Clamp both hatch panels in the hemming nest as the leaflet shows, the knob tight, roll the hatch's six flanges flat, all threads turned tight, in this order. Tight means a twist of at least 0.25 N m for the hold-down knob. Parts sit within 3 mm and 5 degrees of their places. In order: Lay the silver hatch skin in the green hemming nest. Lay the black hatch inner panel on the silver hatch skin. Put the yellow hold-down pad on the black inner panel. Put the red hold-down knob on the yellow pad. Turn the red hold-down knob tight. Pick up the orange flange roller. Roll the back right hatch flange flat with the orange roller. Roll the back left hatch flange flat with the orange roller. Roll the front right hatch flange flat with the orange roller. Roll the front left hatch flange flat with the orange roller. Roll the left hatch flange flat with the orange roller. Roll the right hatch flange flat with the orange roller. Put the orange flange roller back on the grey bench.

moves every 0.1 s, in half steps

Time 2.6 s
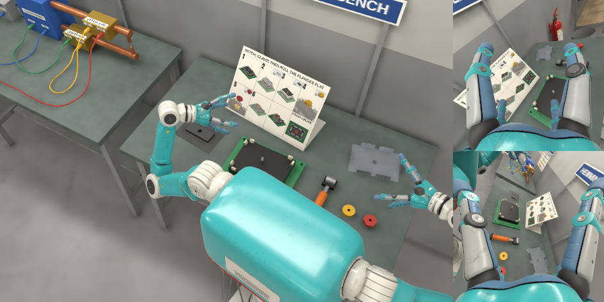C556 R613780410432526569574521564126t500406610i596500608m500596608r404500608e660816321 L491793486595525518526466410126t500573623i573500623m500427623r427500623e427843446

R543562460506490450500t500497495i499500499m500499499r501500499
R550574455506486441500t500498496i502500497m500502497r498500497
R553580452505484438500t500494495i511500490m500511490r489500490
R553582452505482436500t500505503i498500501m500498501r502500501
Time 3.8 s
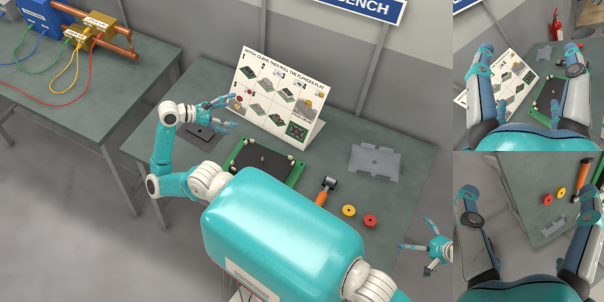C556 R648835379483587546502454589126t500413614i588500614m500588614r412500614e645821291 L491793486595525518526466410126t500573623i573500623m500427623r427500623e427843446

R526538476492482473500
R515524484494490483500
R507510492498496490500
R502500498
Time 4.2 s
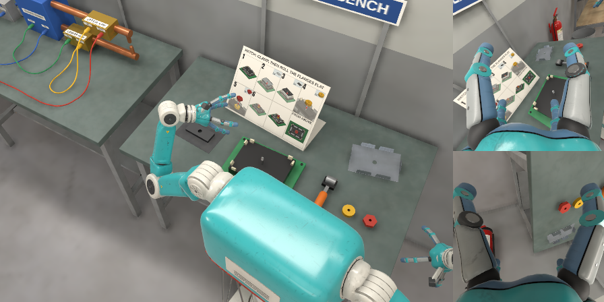C556 R652842375492591541487458590126t500410612i589500612m500589612r411500612e643821288 L491793486595525518526466410126t500573623i573500623m500427623r427500623e427844446

hold
hold
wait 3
R500494500
hold
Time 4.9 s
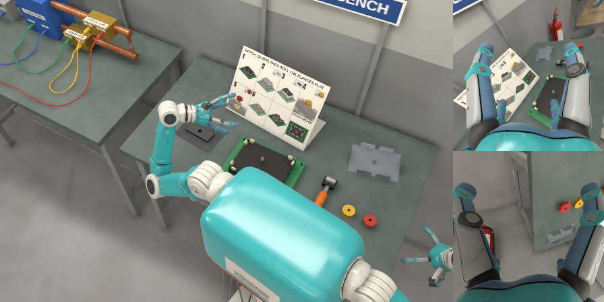C556 R652841375492591541487458590126t500410612i590500612m500589612r410500612e643821288 L491793486595525518526466410126t500573623i573500623m500427623r427500623e427844446

hold
hold
B498500503
B493500510
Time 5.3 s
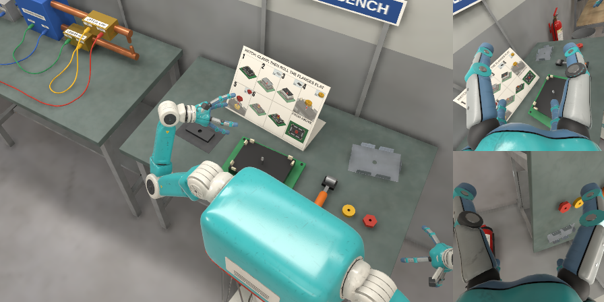C556 R652841376492591541486458590126t500410612i590500612m500589612r410500612e643821288 L490793486595525519527466410126t500573623i573500623m500427623r427500623e427844446

R498496498 B486500523
L494496493 B479500536
R495496497 B473500548
B467501559
